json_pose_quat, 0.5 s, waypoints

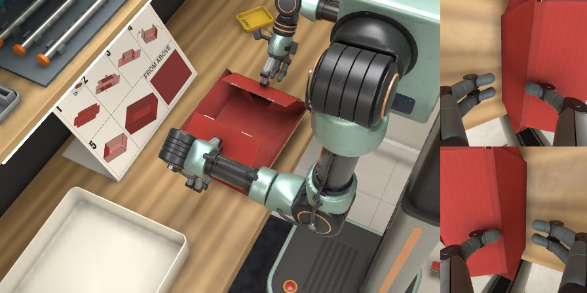R 369 -165 80, 2 44 -90, -4 -90 -44, 46, tips 0 -29 131, 12 34 134, -12 34 134. L 384 144 80, -2 -44 -90, -5 -90 44, 42, tips 0 25 132, 12 -35 134, -12 -34 134. Base. Camera -25 732 1202, 31 -48 -82, -88 -47 -5
{"right": {"position": [0.369, -0.165, 0.080], "rotation": [0.225, -0.974, 0.023, -0.007], "gripper": 0.046, "thumb": [0.000, -0.029, 0.131], "index": [0.012, 0.034, 0.134], "middle": [-0.012, 0.034, 0.134]}, "left": {"position": [0.384, 0.144, 0.080], "rotation": [0.227, 0.974, -0.025, -0.003], "gripper": 0.042, "thumb": [0.000, 0.025, 0.132], "index": [0.012, -0.035, 0.134], "middle": [-0.012, -0.034, 0.134]}, "base": [0.000, 0.000, 0.000]}

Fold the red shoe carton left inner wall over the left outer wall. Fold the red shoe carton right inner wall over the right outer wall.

{"right": {"position": [0.368, -0.167, 0.060], "rotation": [0.208, -0.978, 0.022, -0.007], "gripper": 0.051, "thumb": [0.000, -0.033, 0.133], "index": [0.012, 0.035, 0.134]}, "left": {"position": [0.382, 0.145, 0.060], "rotation": [0.210, 0.977, -0.024, -0.005], "gripper": 0.052, "thumb": [0.000, 0.035, 0.134]}}
